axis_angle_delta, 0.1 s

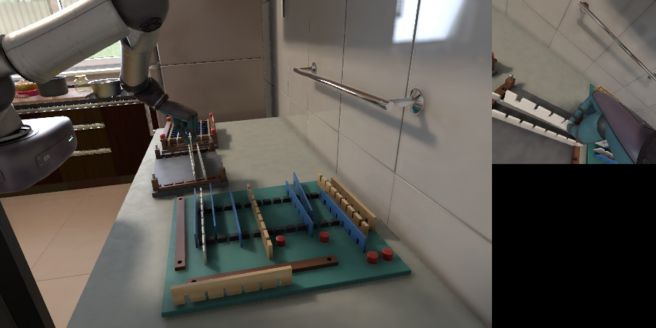R 419 286 134, 8 0 -100, 99 -5 8, 0, tips 15 40 124, 16 54 125, 6 44 65, -10 41 58, -21 40 55. Base. Camera 490 -651 437, 10 91 -40, 99 -13 -6

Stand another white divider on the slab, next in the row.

position: -3.3 3.1 -0.9; rotation: 0.46 0.53 0.71 0.6; gripper: 0.0; thumb: 0.1 0.7 -0.2; index: 0.1 -0.7 -0.3; middle: 0.0 0.0 0.0; ring: 0.0 0.0 0.0; little: 0.0 -0.1 0.0
